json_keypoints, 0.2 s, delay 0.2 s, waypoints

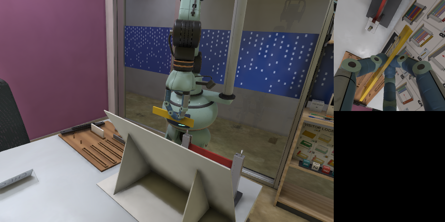R 444 189 255, 0 -1 -100, 99 -14 0, 1, tips 0 -12 147, 5 4 146, -5 4 146. Base. Camera 994 461 491, -82 -47 -34, -52 85 7
{"arm": {"points": [444.4, 190.5, 375.4, 433.6, 190.6, 255.5, 454.4, 187.7, 255.4], "thumb": [0.0, -12.0, 146.5], "index": [5.1, 4.2, 145.8], "middle": [-5.5, 4.2, 145.7]}, "base": [0.0, 0.0, 0.000]}

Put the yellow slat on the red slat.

{"arm": {"points": [436.1, 241.4, 375.4, 417.8, 243.7, 255.6, 452.1, 237.6, 255.3], "thumb": [0.0, 8.0, 134.9], "index": [-16.8, -9.8, 128.7], "middle": [16.3, -9.6, 128.7]}, "base": [-0.7, -0.4, 0.000]}
